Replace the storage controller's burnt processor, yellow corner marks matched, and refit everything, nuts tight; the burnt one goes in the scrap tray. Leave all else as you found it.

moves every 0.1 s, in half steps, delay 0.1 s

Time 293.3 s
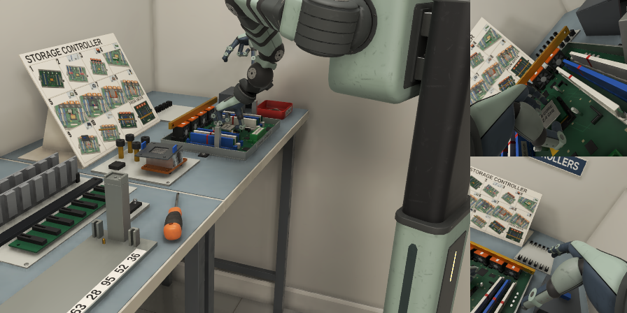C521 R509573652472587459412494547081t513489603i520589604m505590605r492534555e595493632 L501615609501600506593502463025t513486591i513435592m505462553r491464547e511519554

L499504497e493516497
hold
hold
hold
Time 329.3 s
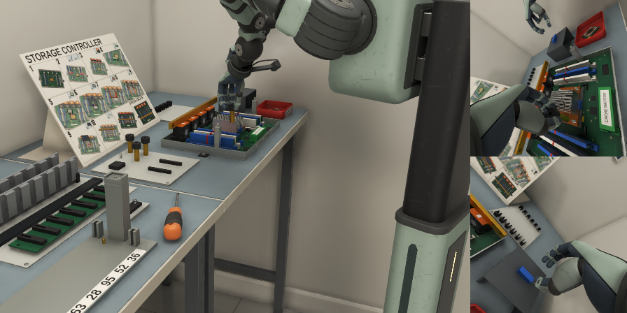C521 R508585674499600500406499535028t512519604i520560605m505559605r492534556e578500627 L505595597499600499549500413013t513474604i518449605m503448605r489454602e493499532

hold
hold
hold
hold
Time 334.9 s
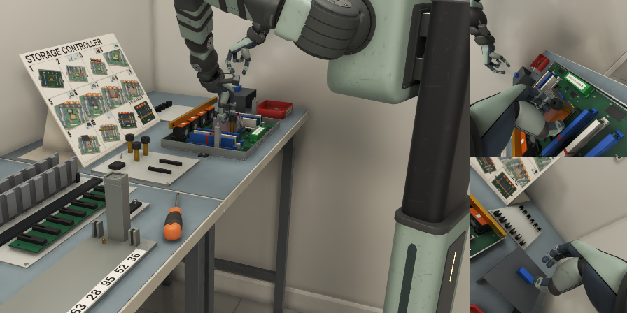C521 R507585674499600500406499535028t512519604i520560605m505559605r492534556e578499627 L502601593506600498465500406033t513482604i517432606m503439605r489439602e483504520

L536502535i500504500m502507499
L477500555i500501500r501503500
L433500541
L433500492e484516481
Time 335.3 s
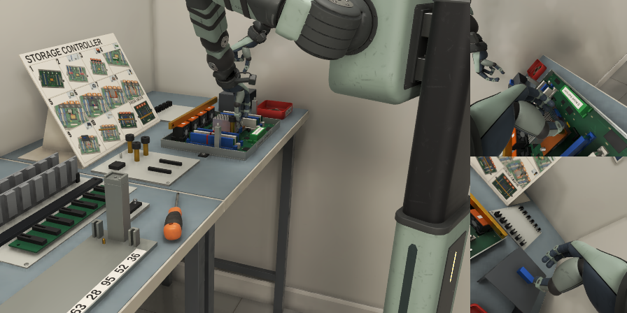C521 R508584674499600501406499535028t512519604i520560605m505559605r492534556e578499627 L509601598506600497465499406029t513482604i518440605m503440605r489438602e486505526

L455498453m500499500
L527500440t496497500
L579498455t499499500
L581500496
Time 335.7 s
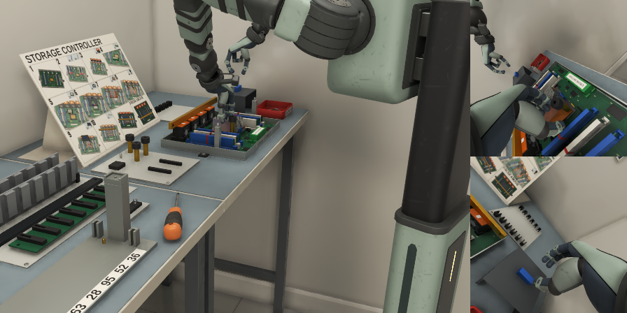C521 R507585674499600500406499535028t512519604i520560605m505559605r492534556e578500627 L501601593506600498466500406034t513482604i516432606m504439605r490439602e483505520

L541500534i500505500m501507499
L478498554i500501500
L431500541
L432502494
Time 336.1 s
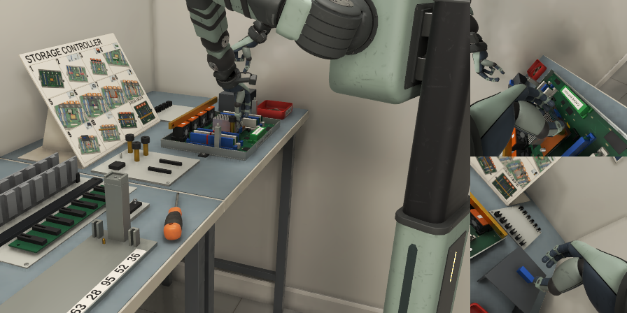C521 R508584674499600501406499535028t512519604i520560605m505559605r492534556e578499627 L509601598506600497465499406029t512482604i518440605m503439605r490439602e486505526

L454498453t492497500e476500455
L525500439t495497500
L579496455t499499500
L581500494
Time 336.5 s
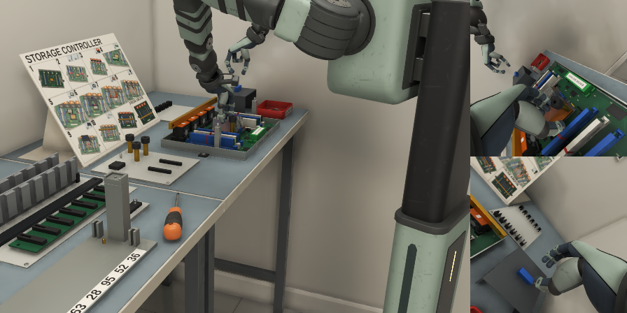C521 R507585674499600500406499535028t512519604i520560605m505559605r492534556e578500627 L501601593506600498466500406034t513482605i516433606m503440605r490439602e483505519

L541500534
L478498554
L431502541
L433502492
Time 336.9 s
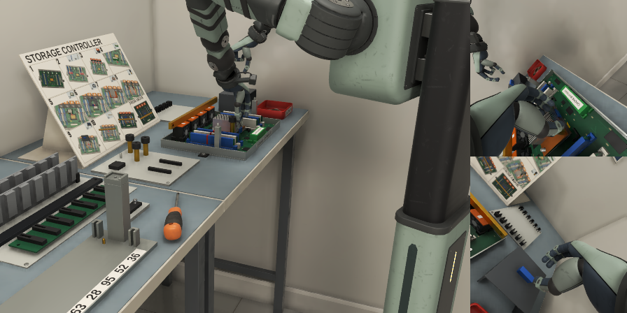C521 R508584674499600501406499535028t512519604i520560605m505559605r492534556e578499627 L509601598506600497465499406030t512482605i518439605m503439605r490439602e486506526

L455498453
L527500440t496497499
L579498455e498488489
L581500496e509502521
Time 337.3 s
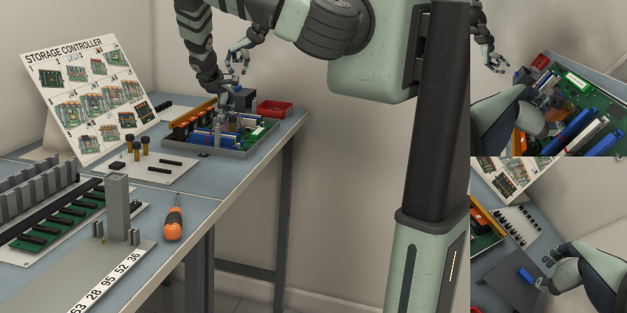C521 R507585674499600500406499535028t512519604i520560605m505559605r492534556e578500627 L501601593506600498466500406034t513482605i516432606m503439605r490439602e484504520

L541500534i500505499
L479498552i500501500
L431502541
L432502494t500501500
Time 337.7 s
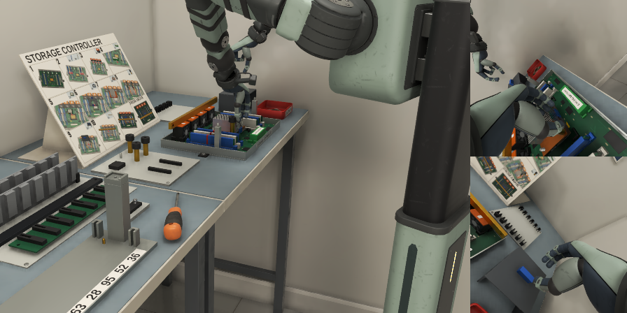C521 R508584674499600501406499535028t512519604i520560605m505559605r492534556e578499627 L509601598506600497465499406029t512481604i518440605m503439605r490439602e486506525

L455498453
L527498440t496497500
L579496455t499499500
L581500496i501508499
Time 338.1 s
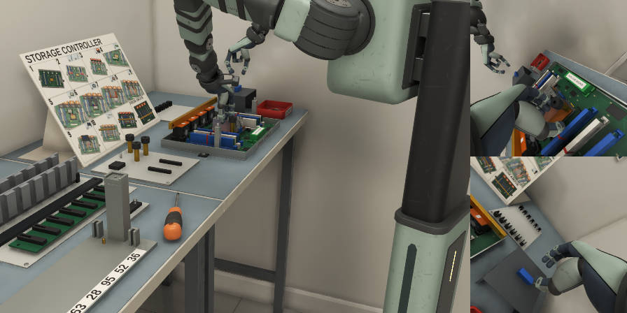C521 R507585674499600500406499535028t512519604i520560605m505559605r492534556e578500627 L501602593506600498466500406034t512483604i516432606m503439605r490439602e483505520

L542502535i501506499
L476500553i500501500e507530533
L432500545
L439500509
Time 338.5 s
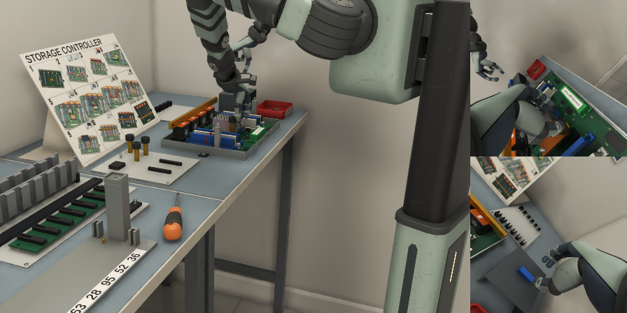C521 R508584674499600501406499535028t512519604i520560605m505559605r492534556e578499627 L509602598506600497465499406030t512482604i518440605m503439605r490439602e486506526

L463498486t492496500
L507502477504500508500t495495500
L534500478506500513500t499498500
L529498485503500510500
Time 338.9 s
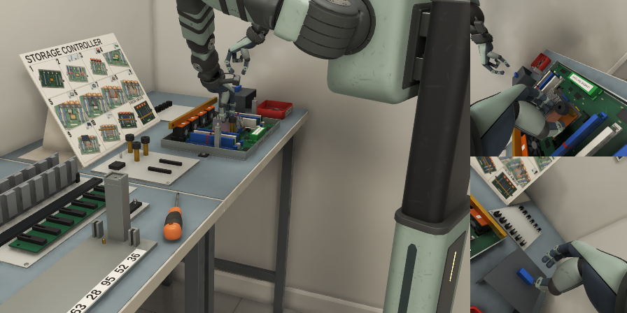C521 R507585674499600500406499535028t512519604i520560605m505559605r492534556e578500627 L501602597504600498465499406031t513483605i518439605m503439605r490439602e485506524

hold
L501500498
hold
hold
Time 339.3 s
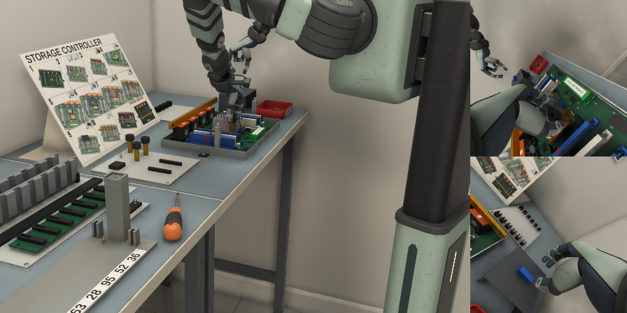C521 R508585674499600500406499535028t512519604i520560605m505559605r492534556e578499627 L505602596500600499465499406030t512482605i518439605m503439605r490439602e485505524

hold
L489496502498500493500
L473494503496500488500
L470496489497500490500
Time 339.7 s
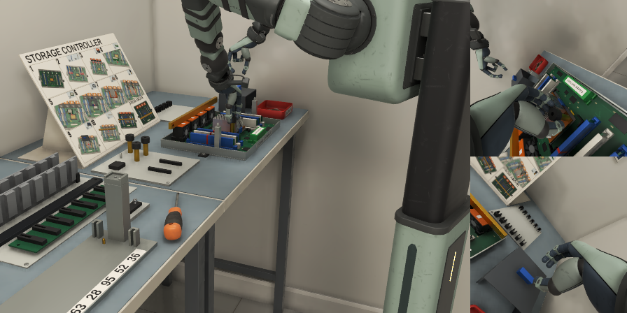C521 R508585674499600500406499535028t512519604i520560605m505559605r492534556e578499627 L504602596502600498465499406030t512482605i518439605m503439605r490439602e485505524

L483500472
L532500461
L576498462
L576500496i501508499
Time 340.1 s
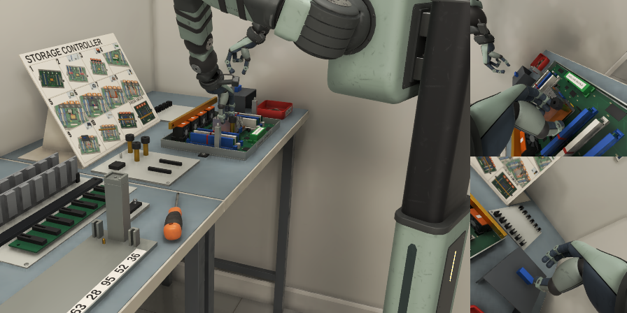C521 R507585674499600500406499535028t512519604i520560605m505559605r492534556e578499627 L502602593506600498466500406033t512482605i516432606m503439605r490439602e483505520

L539502534i501505499
L477500551i500501500
L431500541
L434500494e485514482
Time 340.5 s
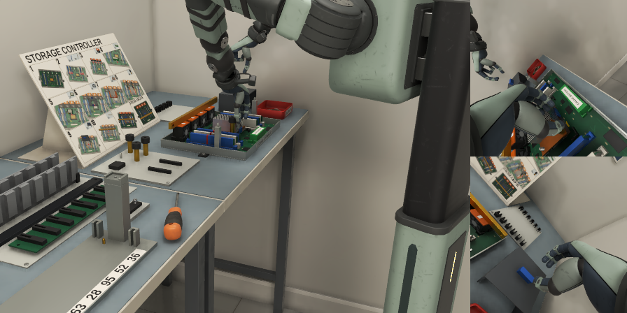C521 R508584674499600501406499535028t512519604i520560605m505559605r492534556e578499627 L509602598506600497465499406029t512482605i518440605m503439605r490439602e486506526

L457498454t492496499e477500457
L527500440e487490467
L578496457
L581500496
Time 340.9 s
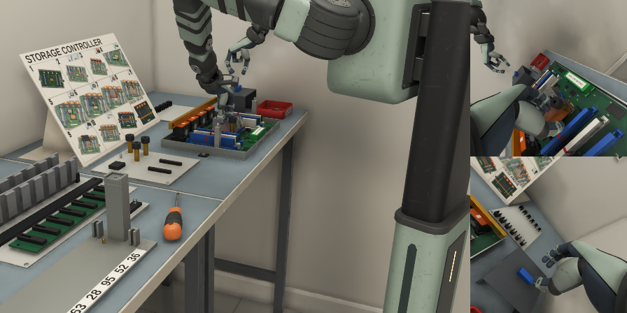C521 R507585674499600500406499535028t512519604i520560605m505559605r492534556e578500627 L501602593506600498466500406033t512482604i516433606m503439605r490439602e483505520

L541502534i501505499
L479498552
L431500541
L433502492i500499500
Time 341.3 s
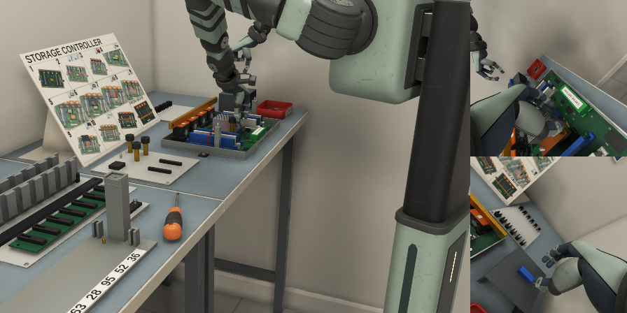C521 R508584674499600501406499535028t512519604i520560605m505559605r492534556e578499627 L509602598506600497465499406029t512482604i518440605m503439605r490439602e486506526

L457498454t492496500
L527500440
L578496457e498488489
L581500496i501508500
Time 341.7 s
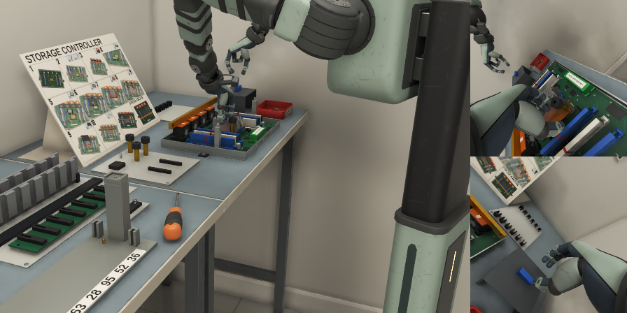C521 R507585674499600500406499535028t512519604i520560605m505559605r492534556e578500627 L501602593506600498466500406034t513482604i516432606m503439605r490439602e483505520

L543500533i501506500
L479500552i500502500
L431502541
L432502494i500499500
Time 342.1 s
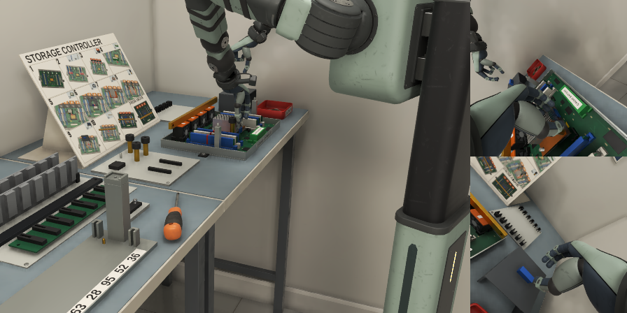C521 R508584674499600501406499535028t512519604i520560605m505559605r492534556e578499627 L509602598506600497465499406030t513482604i518440605m503439605r490439602e486506526

L452498457
L497498452
L529496473
L538498501
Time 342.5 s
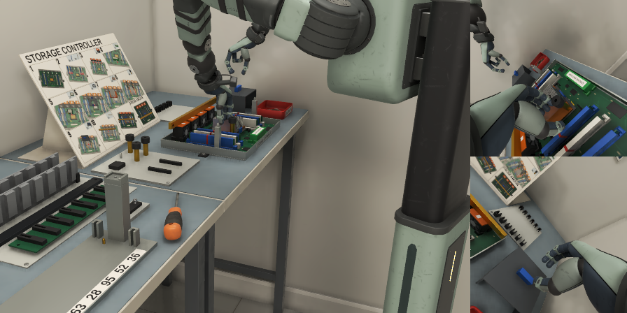C521 R507585674499600500406499535028t512519604i520560605m505559605r492534556e578500627 L499602593506600497465500406032t513482605i517436606m503439605r490439602e483506520

L537500522i501507499
L521502518502502507500i501508499
L507502505504502512500i501502500
L499502497505500510500i501500500
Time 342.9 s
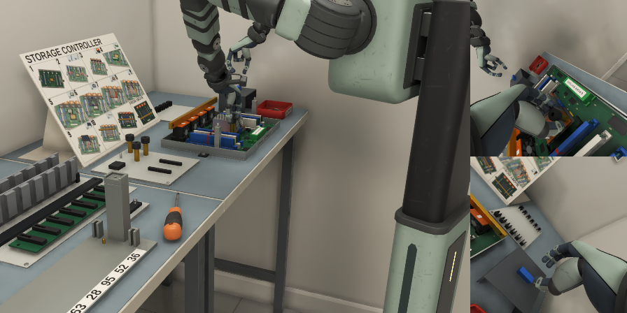C521 R508585674499600500406499535028t512519604i520560605m505559605r492534556e578499627 L505602596504600497465499406030t513482604i517440605m503439605r490439602e485505524

hold
Li500499500
hold
L503494499
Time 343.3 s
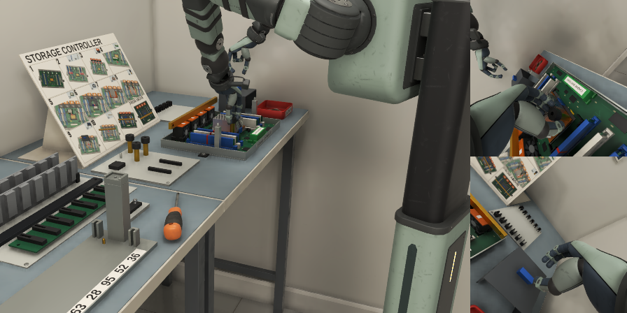C521 R507585674499600500406499535028t512519604i520560605m505559605r492534556e578499627 L504603596500600499465499406030t513482604i518440605m503439605r490439602e486505524

L501482498
L498468495e499486487
L488448487500494500500e496472471
L470436476500486500500
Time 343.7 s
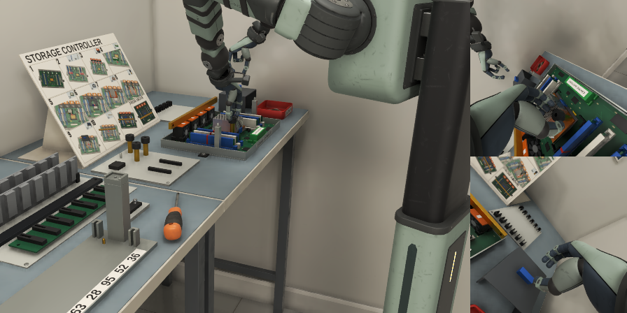C521 R508585674499600500406499535028t512519604i520560605m505559605r492534556e578499627 L504599596500600499465499406030t513482605i518440605m503439605r490439602e486502523

L447452459500478500500
L427480443498470499500
L417494437500464500500
L415500436500464500500
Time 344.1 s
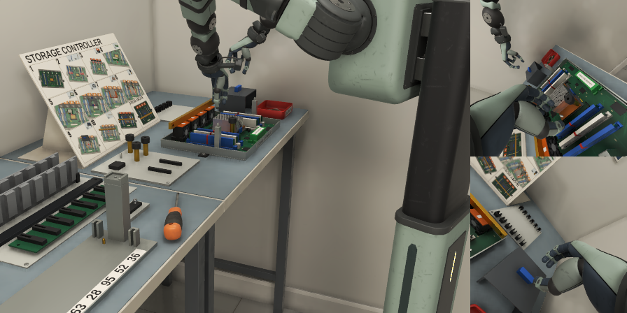C521 R508585674499600500406499535028t512519604i520560605m505559605r492534556e578499627 L494590588500600499481499402030t513482604i518440605m503439605r490439602e483495511

L419500438500466500500
L419500438500464500500
L419500438500464500500e489510443
L417500437499464502500e492512446
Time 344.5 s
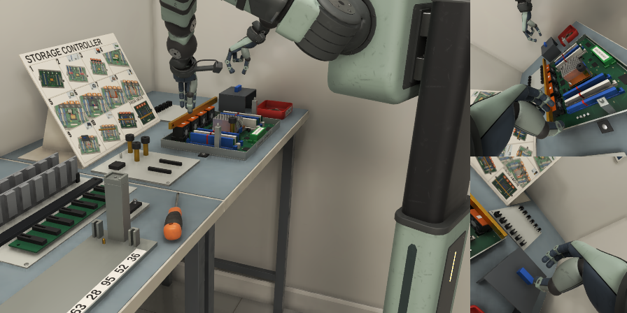C521 R507585674499600500406499535028t512519604i520560605m505559605r492534556e578500627 L475590574501600500508500400030t513482604i518440605m503439605r490439602e481495496

L417500437499466502500e496510454
L419502438500466500500e496512460
L422514441500466500500e495518468
L429530446497468501500e492526482
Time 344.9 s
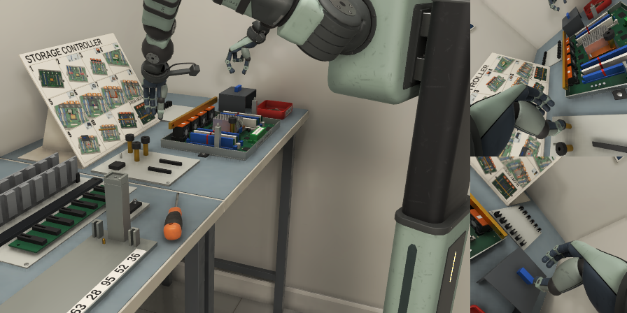C521 R507585674499600500406499535028t512519604i520560605m505559605r492534556e578499627 L457590560501600500534499406030t513482604i518440605m503439605r490439602e479497484

L456554464497480501500
L480572484500490500500
L496564494
L503540499
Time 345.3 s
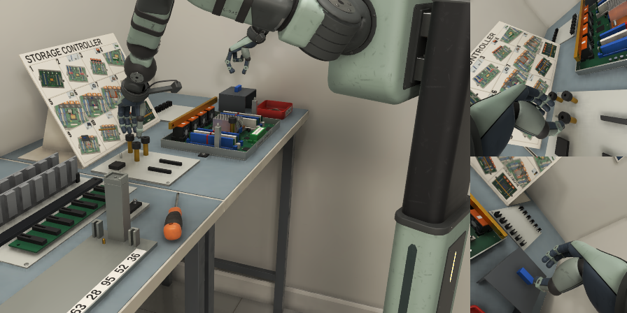C521 R507585674499600500406499535028t512519604i520560605m505559605r492534556e578500627 L446602552501600499549499413030t513482604i518440605m503439605r490439602e477505483

L504518500
hold
hold
hold
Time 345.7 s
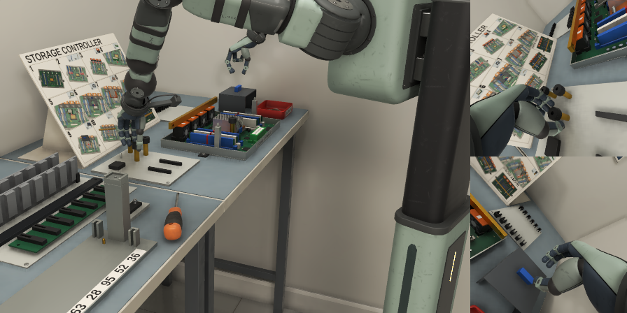C521 R507585674499600500406499535028t512519604i520560605m505559605r492534556e578499627 L446608552501600499549499413030t513482604i518440605m503439605r490439602e476508484

L502498501
hold
L502498501
hold
L502496501
hold
L502498501
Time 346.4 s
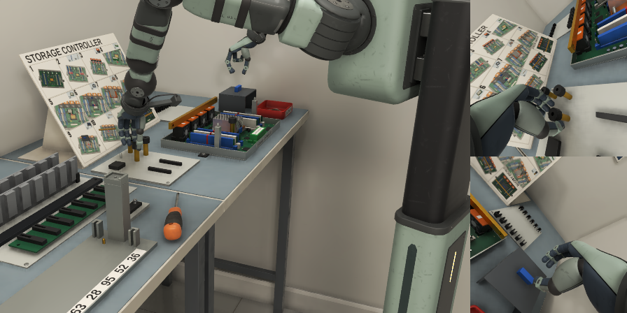C521 R507585674499600500406499535028t512519604i520560605m505559605r492534556e578500627 L446608552501600499549499413030t513482604i518440605m503439605r490439602e476508485

hold
Lt500496500i500503500m500504500r500504500
Lt500495500i500505500m500505500r500505500
L505498498t500495500m500505500r500505500
Lt500495500i500505500m500506500r500505500
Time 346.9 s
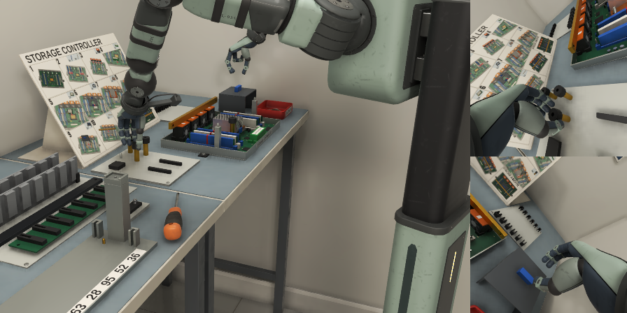C521 R507585674499600500406499535028t512519604i520560605m505559605r492534556e578500627 L446608552501600499549499413025t513479605i518442605m503442605r490442602e476508485

L503498499t500496500i500505500m500505500r500505500
Lt500496500i500505500m500506500r500505500
Lt500501500i500505500m500501500r500505500
Lt500495499i500502499m500502499r500505500
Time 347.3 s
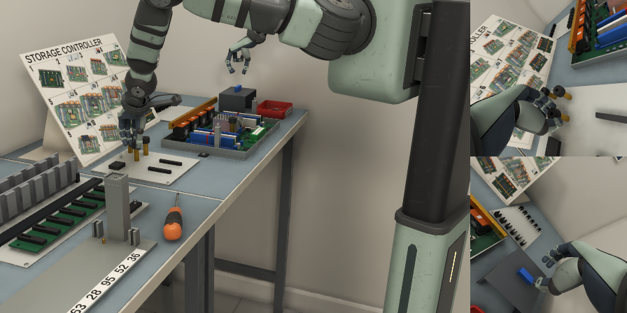C521 R507585674499600500406499535028t512519604i520560605m505559605r492534556e578500627 L446607552501600499549499413017t513476605i518447606m503447606r490448602e476508485

Lt501488496i499504498m500503498
Lt502481494i499506497m500504498
L503492499t502481494i499508497m501505498
L503478499499500502500t501484495i500509497m501506498r500501500
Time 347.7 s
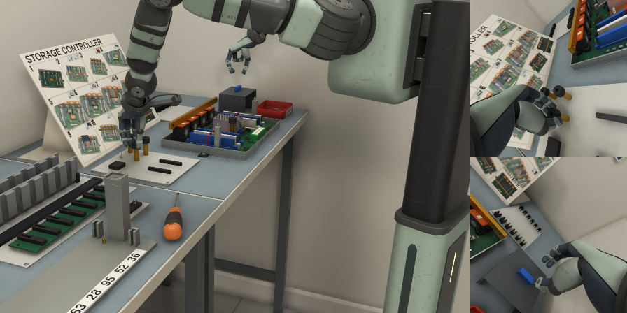C521 R507585674499600500406499535028t512519604i520560605m505559605r492534556e578500627 L446608552501600499549499413014t513474604i518448605m503448606r490453602e476508485

L503456499i500510497m501507497
L504434500
L510420508
L519416522
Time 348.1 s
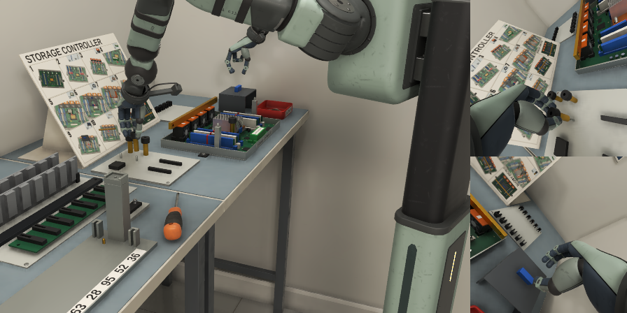C521 R507585674499600500406499535028t512519604i520560605m505559605r492534556e578499627 L446599552500600499549499413014t513474604i518448605m504447606r490453602e478503482

L535432543e513464518
L551462564
L561484576
L564496580
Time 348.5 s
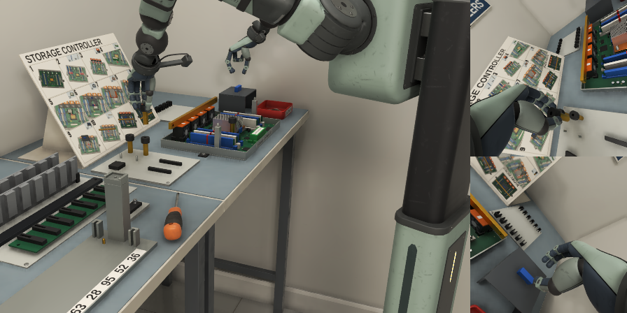C521 R507585674499600501406499535028t512519604i520560605m505559605r492534556e578500627 L453585561500600499549499413014t513474604i518448605m504447606r490453602e481494486

L566498580
L565498578
L567496578
L565498578
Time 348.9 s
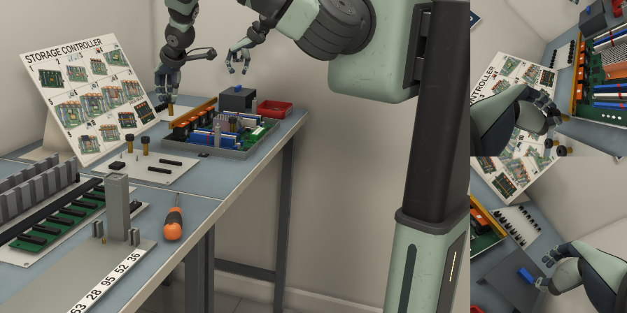C521 R507585674499600500406499535028t512519604i520560605m505559605r492534556e578499627 L466585579500600499549499413014t513474604i518448605m504447606r490453602e483491503

L564498580
L564498580e530514580
L565498578
L563498577
